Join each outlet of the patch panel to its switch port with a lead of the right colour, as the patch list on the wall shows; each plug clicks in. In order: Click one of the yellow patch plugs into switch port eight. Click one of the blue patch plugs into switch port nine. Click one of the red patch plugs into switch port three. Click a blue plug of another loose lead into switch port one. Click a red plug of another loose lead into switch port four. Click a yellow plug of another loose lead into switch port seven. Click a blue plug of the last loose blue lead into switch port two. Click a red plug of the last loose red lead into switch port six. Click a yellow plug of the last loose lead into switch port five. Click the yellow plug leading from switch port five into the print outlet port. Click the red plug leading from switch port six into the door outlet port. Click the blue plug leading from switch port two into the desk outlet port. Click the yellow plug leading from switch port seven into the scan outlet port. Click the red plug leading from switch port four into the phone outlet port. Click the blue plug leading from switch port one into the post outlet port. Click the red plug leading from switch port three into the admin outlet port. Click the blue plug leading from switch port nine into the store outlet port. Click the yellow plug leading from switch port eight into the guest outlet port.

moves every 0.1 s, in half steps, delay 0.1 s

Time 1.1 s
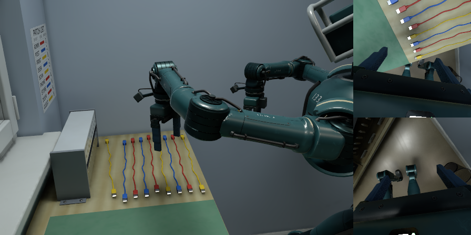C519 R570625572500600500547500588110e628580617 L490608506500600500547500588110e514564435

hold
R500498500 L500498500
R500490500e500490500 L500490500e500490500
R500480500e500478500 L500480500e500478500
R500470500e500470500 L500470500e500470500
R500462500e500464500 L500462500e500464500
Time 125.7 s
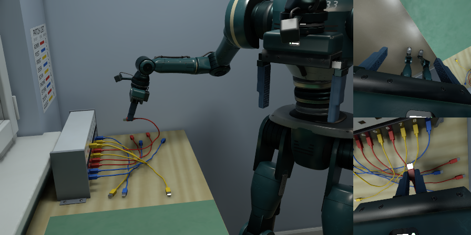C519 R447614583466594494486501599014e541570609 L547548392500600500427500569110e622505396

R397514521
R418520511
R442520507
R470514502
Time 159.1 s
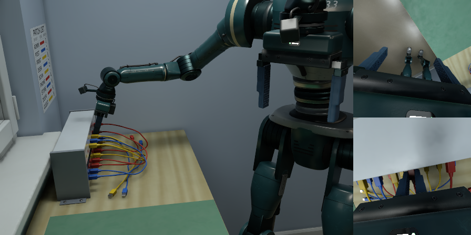C519 R420619565465594495487500599015e510569593 L547548393500600500427500569110e622505396

hold
hold
R501498503
R514478509500504500500
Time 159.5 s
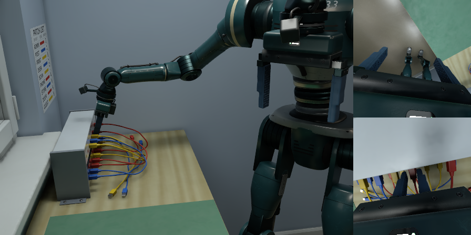C519 R421619565466594495487500599023e511569593 L547548392500600500427500569110e622505396

R525458519500512500500
R535464533499524502500
R537482545500534500500
R540494550500538500500
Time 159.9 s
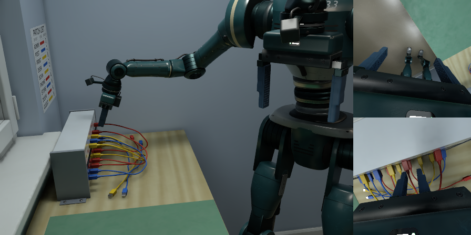C519 R427613570465594499499500600023e515569597 L547548392500600500427500569110e622505396

R538496549500538500500
R539498552500538500500
R539498552503538499500
R540498550503538499500
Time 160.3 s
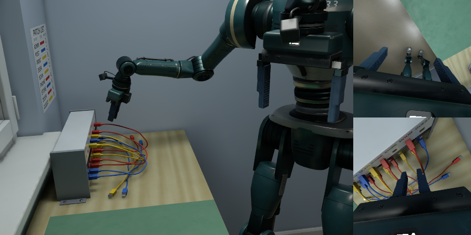C519 R434612579466594507524501597023e523572600 L547548392500600500427500569110e622505396

R540498550500538500500
R540498550500538500500
R540500548500538500500
R539502546500538500500e528508506
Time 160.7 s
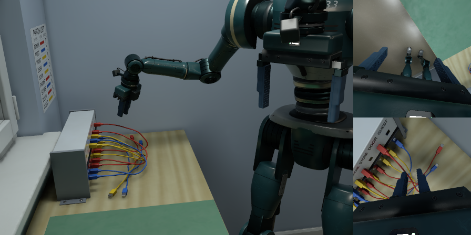C519 R442612590469594517550501587023e531575602 L547548392500600500427500569110e622505396

R535508544500538500500
R529518538501536498500
R527530533501538498500
R521542524500538500500
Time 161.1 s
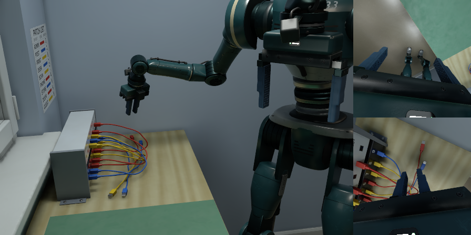C519 R451614601477594525575501567023e536577602 L547548392500600500427500569110e622505396

R517550519500538500500
R512556515502536501500
R512560515502536501500
R512560513500536500500
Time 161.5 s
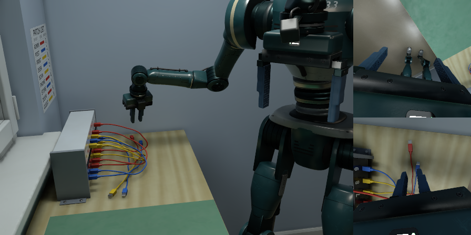C519 R454624604483594530589501546023e538582597 L547548392500600500427500569110e622505396

R511556512500536500500
R507544509500528500500
R507532505500520500500
R505516504
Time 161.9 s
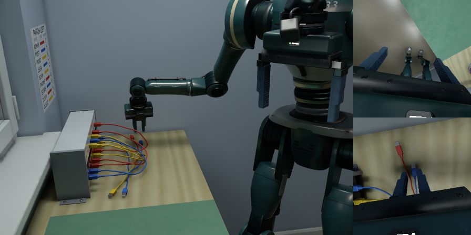C519 R456636607492594533598501522023e536585591 L547548392500600500427500569110e622505396

hold
hold
hold
hold
R499524496500506500500e495500496
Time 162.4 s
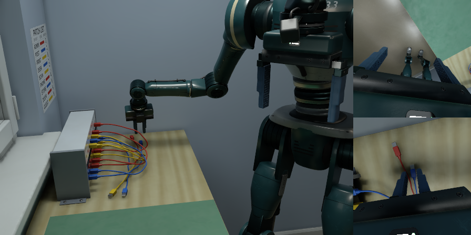C519 R456638608493594533598501518023e536586590 L547548392500600500427500569110e622505396

R499548491500508500500
R499552491500506500500
R501544496
R501528498
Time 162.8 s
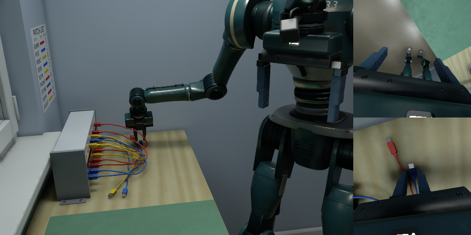C519 R456647606495594534599501513023e535587588 L547549392500600500427500569110e622505396

R502514501
R500504500
hold
R500502500500500500477
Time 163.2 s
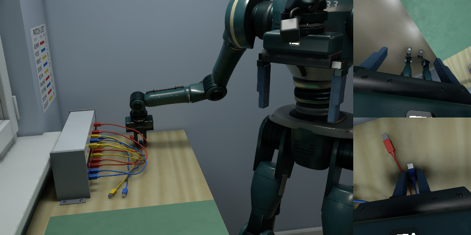C519 R456649606494594534599501514023e534588587 L547548392500600500427500569110e622505396

hold
hold
hold
hold
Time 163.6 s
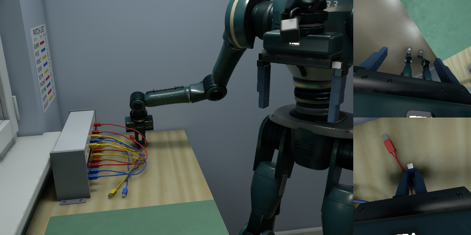C519 R456649606494594534599501514014e534588587 L547549392500600500427500569110e622505396

hold
R517476500500490500500
R539452499498480499500
R568454494498472499500
R589474483500468500500
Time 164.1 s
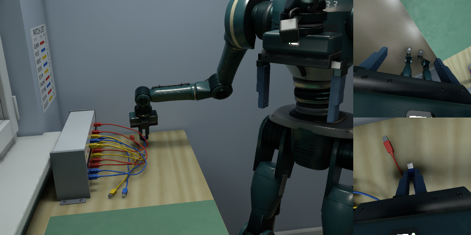C519 R462643606491594532597502523014e540587590 L547548393500600500427500569110e622505396

R585484456500466500500
R570484429500464500500e579488511
R548486407501464498500e549492505
R530490396500464500500e525500496
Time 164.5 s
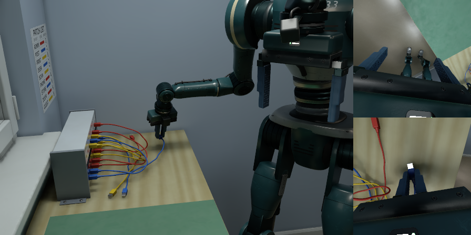C519 R479639595482594530588501548014e561585594 L547548392500600500427500569110e622505396

R520490390498466499500e510506489
R516490387498468499500e498510487
R514488388500468500500
R514488388500468500500
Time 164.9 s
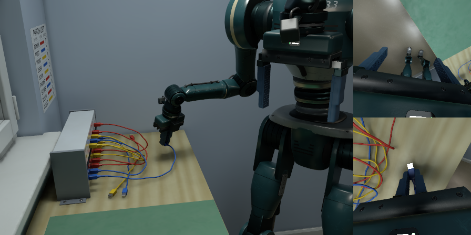C519 R483637571476594524573501568014e564586592 L547549393500600500427500569110e622505396

R509482391498466499500
R498476391498464499500
R477462403500462500500
R457450417500462500500e419508482
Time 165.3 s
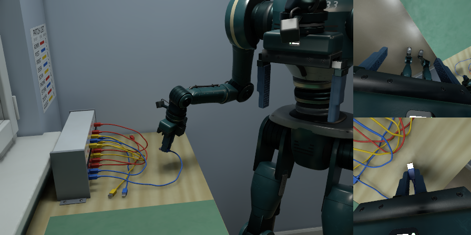C519 R484633548470594518553501585014e559590588 L547548392500600500427500569110e622505396

R440440436498464499500e408500485
R426436453498466499500e404496483
R414442461500466500500e403490481
R406452465500466500500e405482479
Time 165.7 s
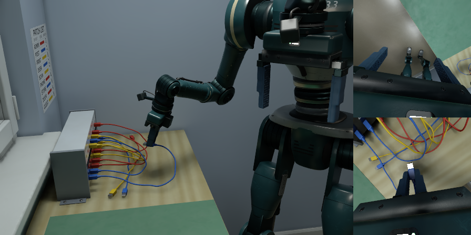C519 R471620535467594509529501596014e540591584 L547549393500600500427500569110e622505396

R399466467500466500500e412476480
R396482470499466502500
R395498474499468502500
R398512477499470502500
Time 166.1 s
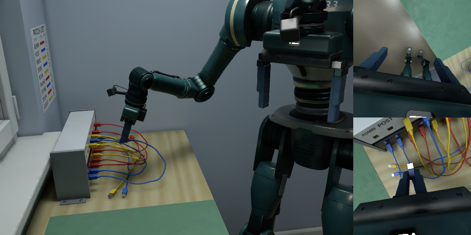C519 R449613528465594501504500600014e521586579 L547548392500600500427500569110e622505396

R421524483499474502500
R449528488499480502500
R474518495
hold
